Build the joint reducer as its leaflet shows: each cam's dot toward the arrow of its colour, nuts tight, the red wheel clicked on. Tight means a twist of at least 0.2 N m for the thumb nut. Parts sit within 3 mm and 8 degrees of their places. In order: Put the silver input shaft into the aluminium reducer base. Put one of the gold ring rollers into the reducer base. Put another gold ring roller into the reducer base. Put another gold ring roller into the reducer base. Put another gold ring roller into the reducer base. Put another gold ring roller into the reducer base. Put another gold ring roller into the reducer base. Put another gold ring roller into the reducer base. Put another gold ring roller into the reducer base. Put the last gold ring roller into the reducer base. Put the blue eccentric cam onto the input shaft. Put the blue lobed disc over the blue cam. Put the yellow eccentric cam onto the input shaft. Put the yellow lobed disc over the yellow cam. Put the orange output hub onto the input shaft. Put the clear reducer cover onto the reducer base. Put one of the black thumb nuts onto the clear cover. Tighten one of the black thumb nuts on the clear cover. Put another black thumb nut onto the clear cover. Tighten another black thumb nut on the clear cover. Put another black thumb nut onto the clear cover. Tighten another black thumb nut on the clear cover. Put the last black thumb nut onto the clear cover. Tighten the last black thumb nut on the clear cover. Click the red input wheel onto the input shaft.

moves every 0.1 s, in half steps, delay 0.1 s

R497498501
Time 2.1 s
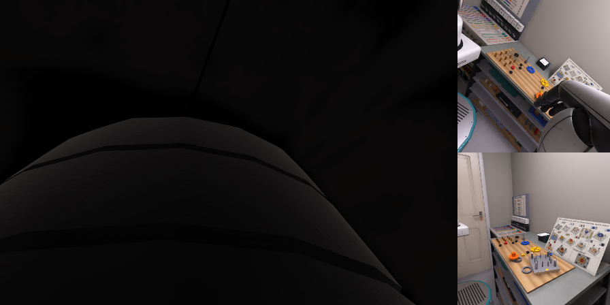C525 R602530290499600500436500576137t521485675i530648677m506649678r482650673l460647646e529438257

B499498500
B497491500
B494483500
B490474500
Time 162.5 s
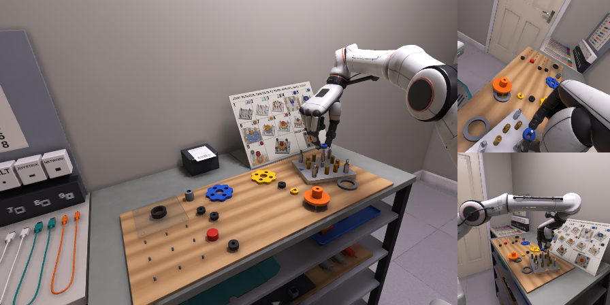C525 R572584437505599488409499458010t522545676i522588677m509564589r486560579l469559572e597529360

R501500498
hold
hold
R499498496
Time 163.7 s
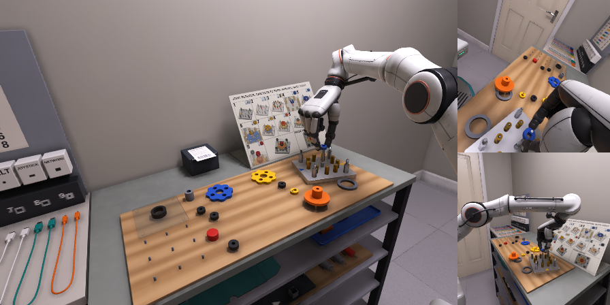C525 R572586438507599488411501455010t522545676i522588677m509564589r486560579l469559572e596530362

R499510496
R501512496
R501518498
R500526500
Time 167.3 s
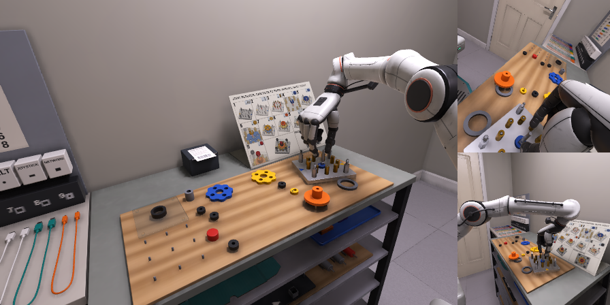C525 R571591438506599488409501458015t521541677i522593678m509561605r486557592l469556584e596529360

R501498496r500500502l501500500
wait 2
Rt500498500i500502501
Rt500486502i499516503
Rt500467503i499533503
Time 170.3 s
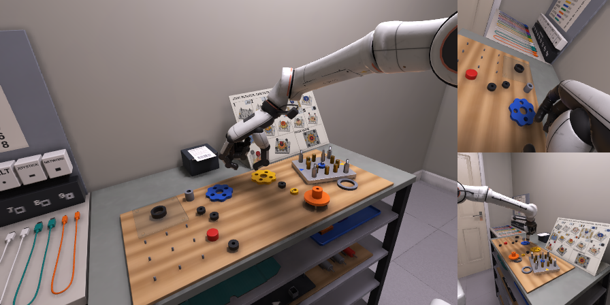C525 R498595414495600498400496507024t523534655i524597657m509562605r486557594l470556585e578506328

R445542481506512506500t500500501i501496498m500500497r500500497l500500497
R466542487t501500499i500499500m500500501r500500501l500499500
R485532493503502503500m500500501r500500501l500500501
R496514499t501503498
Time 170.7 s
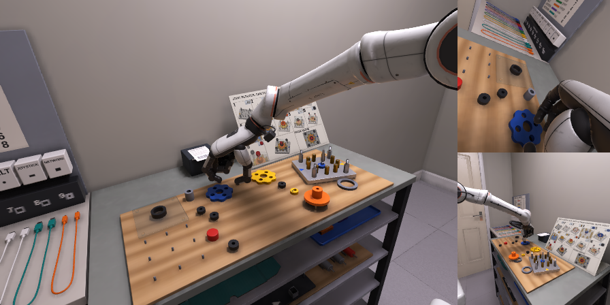C525 R488604411493600501401493514021t523535656i524594656m509562605r486557593l470555584e575506328

Rt500502499i500499499l501500500
R503500499t500504499i500496499m500500497r500500497l501500498
Rt500501500i500499500m500501500r500500499l501500500
Rt500502500i500498500m500500499r500500499l500500499
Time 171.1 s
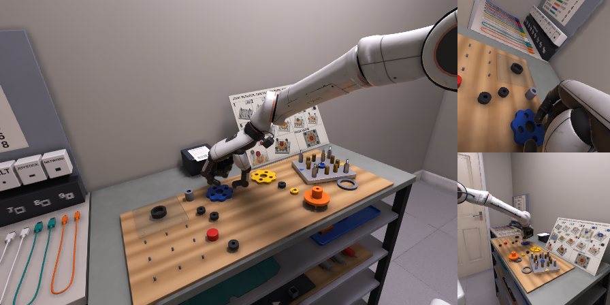C525 R487606411492600501401492514017t524539654i524592656m509562604r486557593l470555584e575506328

Ri500502501m500500502r500500501l500500501
R502498501r500500501
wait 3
R502510501
R502520501
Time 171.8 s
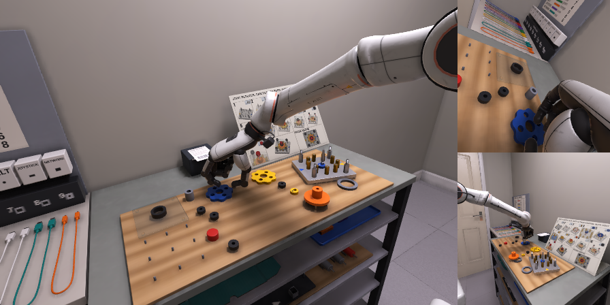C525 R487606411492600502401492514017t524540654i524594657m509562606r486557594l470555585e575507328

R501524498
R501522498
R503518499
R503512499
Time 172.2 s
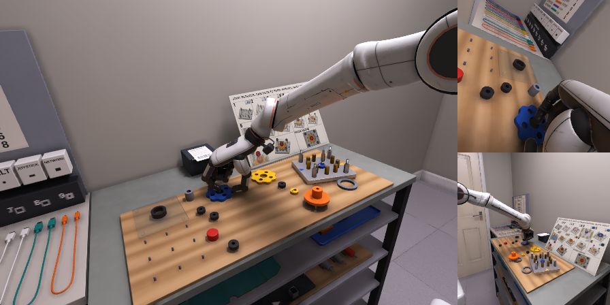C525 R487611411492600501401492514017t524540654i524594657m509562606r486557594l470555585e574508330

R503504499499500502500
hold
hold
Ri499500500
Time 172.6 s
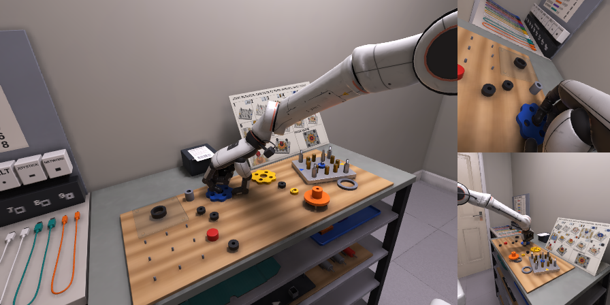C525 R488612411491600501401491514017t524540654i524594657m509562606r486557594l470555585e574508330

Rt500502501i500497500
Rt501508501i501492500
Rt500501500i500499500
Rt500502499i500498499m500500498r500500498l500500499
Rt500503498i500497498m500499495r500500496l501500496
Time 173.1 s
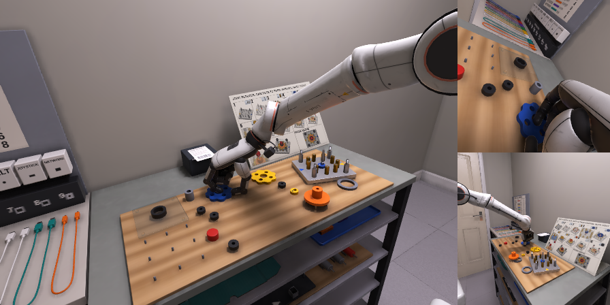C525 R488612411491600501401491514011t524543654i525590656m509562605r486557594l470555584e574508330

Rt501505498i501494497r500500496l501501496
Ri501495498m500500495r500500496l501501496
Ri501496499m500500495r500500496l501501496
Rt500502500i500498500r500500496
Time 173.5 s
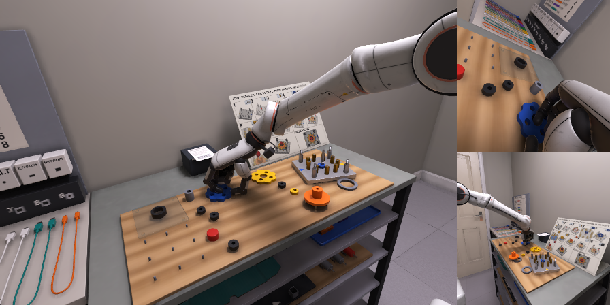C525 R488612411492600501401491514009t525545654i525589656m509561599r486557588l470556579e574508330

Rt500501500m500500496r500501496l500501497
Rm500501497l500501498
Rt500502499m500502498r499502498
hold
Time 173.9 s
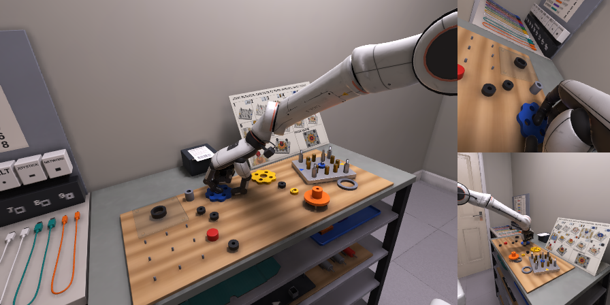C525 R488612411491600501401491514010t525545654i525588656m509563594r486558584l470558576e574508330

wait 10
R501488498
R501478498
R500470500t500503500i501497499m500500501
R504470501t500502500
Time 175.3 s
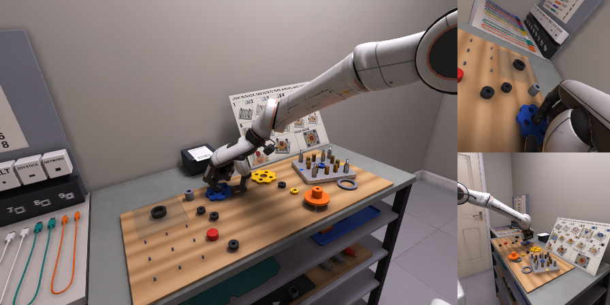C525 R487609411491600501401491515010t525545654i525588656m509563594r486558584l470558576e575507329

R518466508
R538464518t500502499i500497499
R560468529
R577478537t500504499i500497499m500500499r500501499
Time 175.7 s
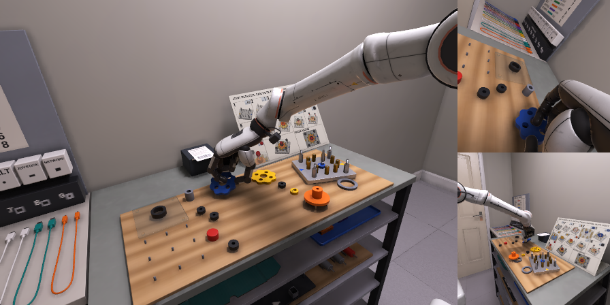C525 R495602415491600502401491515009t525545654i525588657m509563595r486558584l470558576e578506328

R582488540i501496498m500500497r500501498l500500499
R586494541t500505498i501495498m500501496r500501497l500501498
R582500538499498497500t500505498m500501496r500501497l500501497
R582500540i501494497r500501497
